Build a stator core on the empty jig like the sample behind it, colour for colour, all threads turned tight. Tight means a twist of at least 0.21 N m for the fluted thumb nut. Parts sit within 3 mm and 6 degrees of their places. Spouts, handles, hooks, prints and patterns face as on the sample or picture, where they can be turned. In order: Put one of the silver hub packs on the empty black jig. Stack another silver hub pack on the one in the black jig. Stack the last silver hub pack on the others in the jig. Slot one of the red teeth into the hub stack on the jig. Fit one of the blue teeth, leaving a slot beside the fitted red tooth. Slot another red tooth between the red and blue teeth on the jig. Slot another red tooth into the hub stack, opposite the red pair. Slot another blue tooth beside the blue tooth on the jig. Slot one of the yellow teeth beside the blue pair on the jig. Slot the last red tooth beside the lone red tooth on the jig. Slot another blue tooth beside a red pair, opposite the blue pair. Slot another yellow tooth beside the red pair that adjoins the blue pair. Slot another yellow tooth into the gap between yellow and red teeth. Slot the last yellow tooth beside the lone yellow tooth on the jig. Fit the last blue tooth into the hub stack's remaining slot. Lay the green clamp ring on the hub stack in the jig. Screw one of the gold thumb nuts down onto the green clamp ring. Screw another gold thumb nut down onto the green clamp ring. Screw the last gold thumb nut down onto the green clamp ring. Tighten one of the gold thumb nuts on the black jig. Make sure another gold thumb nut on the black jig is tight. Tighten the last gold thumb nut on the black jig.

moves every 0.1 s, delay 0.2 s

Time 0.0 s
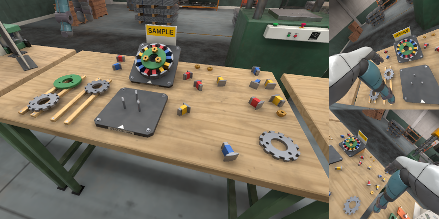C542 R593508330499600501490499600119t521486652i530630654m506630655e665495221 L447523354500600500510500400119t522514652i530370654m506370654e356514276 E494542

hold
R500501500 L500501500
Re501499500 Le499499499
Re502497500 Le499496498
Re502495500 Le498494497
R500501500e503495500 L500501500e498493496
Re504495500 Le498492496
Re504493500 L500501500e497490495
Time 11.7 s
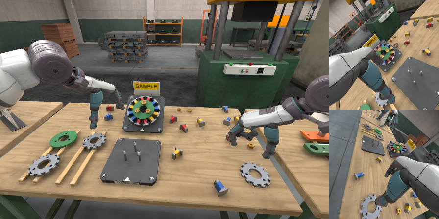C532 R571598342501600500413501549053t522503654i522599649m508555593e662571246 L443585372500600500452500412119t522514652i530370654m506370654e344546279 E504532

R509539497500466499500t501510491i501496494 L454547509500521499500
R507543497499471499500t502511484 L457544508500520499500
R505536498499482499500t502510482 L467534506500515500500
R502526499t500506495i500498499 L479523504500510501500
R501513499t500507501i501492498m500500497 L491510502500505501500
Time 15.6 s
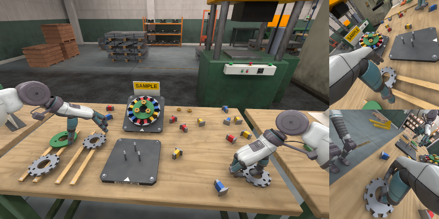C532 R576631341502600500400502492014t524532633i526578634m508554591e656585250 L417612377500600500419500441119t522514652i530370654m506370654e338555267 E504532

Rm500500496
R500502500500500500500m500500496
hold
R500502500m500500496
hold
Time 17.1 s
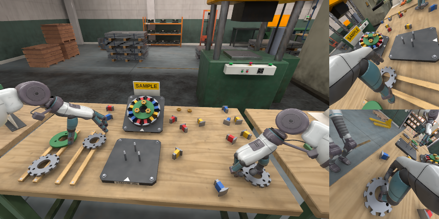C532 R576630341505600501400505493011t527535634i527577635m509556578e655584251 L417612377500600500419500441119t522514652i530370654m506370654e338554267 E504532

R499484500501500494500t501520490i503482491
R499483500501500494500
R499483500500500495500t499521488i503485493
R499485500500500495500t499522487i502487495
R499487500500500495500
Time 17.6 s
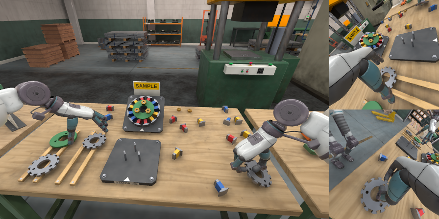C532 R576622341514599502401514493011t531533636i527572632m509556578e655581254 L417612377500600500419500441119t522514652i530370654m506370654e338554267 E504532

R499492500
Rt499523486i502489497
R500498500
hold
hold
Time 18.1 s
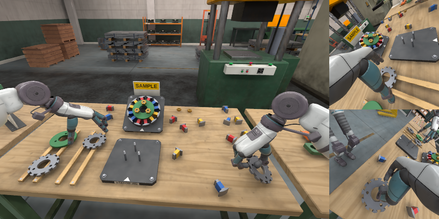C532 R576618341520598502402520493010t530533636i528571631m509556578e654580257 L417612377500600500419500441119t522514652i530370654m506370654e338554267 E504532

R500499500500500499500
hold
R499502500t498523485
R499505499
R499508499
R500508500
R499508500e501500499
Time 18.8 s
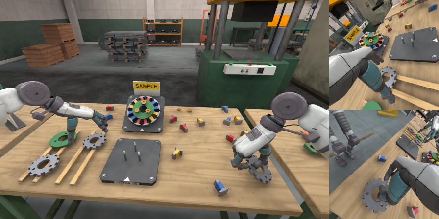C532 R576619341520598502402520493010t529533636i528572632m509556578e654580257 L417612377500600500419500441119t522514652i530370654m506370654e338554267 E504532

R499508500e501500499
R498507500e500501500
R498507501
R498508501
R499509501
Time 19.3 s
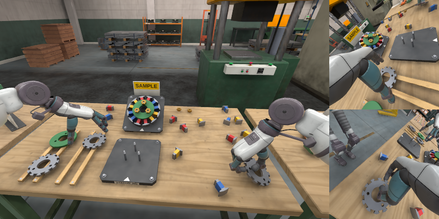C532 R576623341521598502402521493010t529534636i528574633m509556578e654581257 L417612377500600500419500441119t522514652i530370654m506370654e338554267 E504532

R499509500t499521486i502484493
R499508500
R499508500t499520487i503482491
R499507501
hold
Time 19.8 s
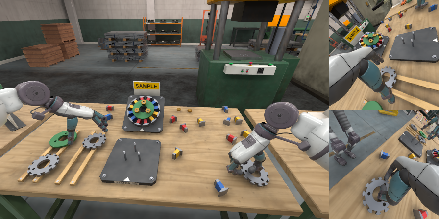C532 R575627341521598501403521493010t528536634i526577636m509556578e653583257 L417612377500600500419500441119t522514652i530370654m506370654e338554267 E504532

Rt499518489
hold
hold
R500502500t500510495i502489495
Rt501500500i500499500
Rt500499500i499500500
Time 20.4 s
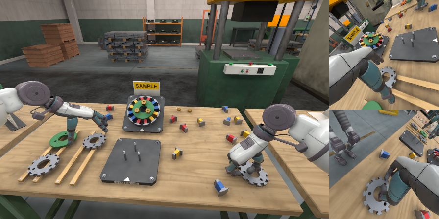C532 R575629341522598501403522493011t527536633i526578637m509556578e653583258 L417612377500600500419500441119t522514652i530370654m506370654e338554267 E504532

R500501500501500501500t500499500i500501500
Rt500499500
Rt500499500i500502500
Rt500494501i499506500m500500501
Rt499491501i499511499m500499506
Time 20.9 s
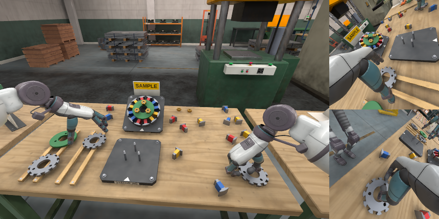C532 R574629342521598501402521493013t527535633i526580637m509556578e653583257 L417612377500600500419500441119t522514652i530370654m506370654e338554267 E504532

Rt497490500i498515498m500500507
Rt498495499i499513498m500500507
Rt498499500i499509499m500500507
Rt499501500i499505500m500499506
Rm500499505
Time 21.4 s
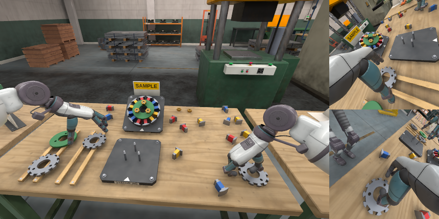C532 R574629342520598502402520493030t525524633i525593634m508556585e653583257 L417612377500600500419500441119t522514652i530370654m506370654e338554267 E504532

Ri500501501
Ri500499501
Ri500498502m500500501
Ri500498502
R501501500i500497502
R501501500500501501500
R502499501500502503500i500498501
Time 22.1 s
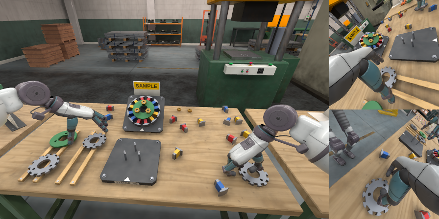C532 R574629342520598502402520493029t524525633i524594635m508554593e653583257 L417612377500600500419500441119t522514652i530370654m506370654e338554267 E504532

R502497501500503505500i500498500
R501496501500504506500
R500496501499505507500
R500495501500505507500
R501495502500504507500
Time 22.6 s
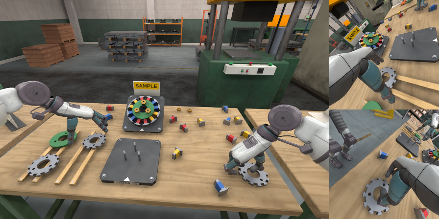C532 R574628342514599501401514497027t524525633i524591636m508554593e654583254 L417612377500600500419500441119t522514652i530370654m506370654e338554267 E504532

R501496501500504507500
R501497501500503505500
hold
hold
hold
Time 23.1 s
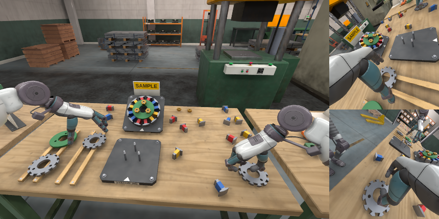C532 R574626342503600500400503504027t524525633i525591636m508554593e656583250 L417612377500600500419500441119t522514652i530370654m506370654e338554267 E504532

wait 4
R500504500
R500508500500500501500
R500511499
R500510499
R500509500
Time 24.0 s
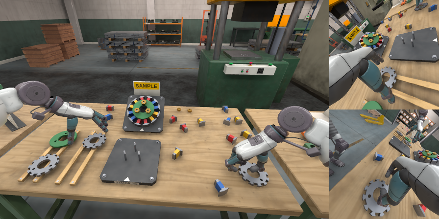C532 R574627342502600500400502504027t524525633i525591636m508554593e656584250 L417612377500600500419500441119t522514652i530370654m506370654e338554267 E504532

R500507500
R500505500 L500500500
Ri500501500
hold
Rt500501500
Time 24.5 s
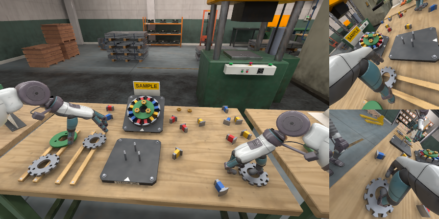C532 R574631342502600500400502505027t524525633i525590635m508554593e656585250 L417612377500600500419500441119t522514652i530370654m506370654e338554267 E504532

Rt500502500i500499501
Rt500505500i500496501
Rt500505500
Rt500505500i500496501
R501503500i500496501
Rt500498500i500496501
Rt500497500i500496501
